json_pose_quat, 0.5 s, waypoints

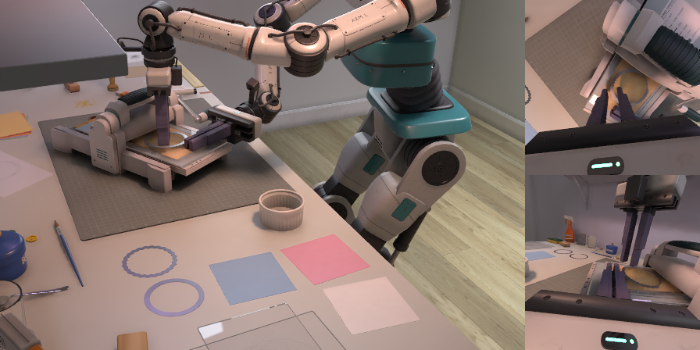R 553 259 76, 74 67 -2, 67 -74 1, 4. L 613 256 94, 0 0 -100, -7 -100 0, 22. Camera 608 1584 698, -14 -87 -47, -99 15 1
{"right": {"position": [0.553, 0.259, 0.076], "rotation": [0.249, -0.666, -0.257, -0.655], "gripper": 0.004}, "left": {"position": [0.613, 0.256, 0.094], "rotation": [0.002, -0.999, 0.036, -0.001], "gripper": 0.022}}

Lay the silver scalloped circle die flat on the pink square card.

{"right": {"position": [0.553, 0.258, 0.053], "rotation": [0.246, -0.677, -0.261, -0.643], "gripper": 0.007}, "left": {"position": [0.615, 0.257, 0.078], "rotation": [0.002, -0.999, 0.036, 0.000]}}
